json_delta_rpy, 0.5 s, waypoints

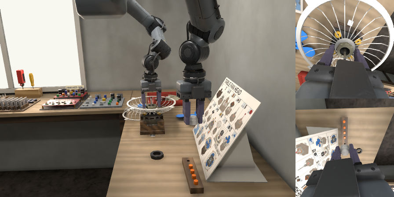R 250 -360 207, 0 0 -100, -100 2 0, 30. L 203 83 132, 0 0 -100, -100 1 0, 64. Base. Camera -10 -1040 473, 17 95 -26, 98 -18 -4

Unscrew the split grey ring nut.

{"right": {"position": {"x": -0.3, "y": -0.1, "z": 0.0}, "grip": 0.00}, "left": {"position": {"x": 0.2, "y": -0.7, "z": 0.6}, "rotation": {"roll": 0.1, "pitch": -0.1, "yaw": -68.0}}}
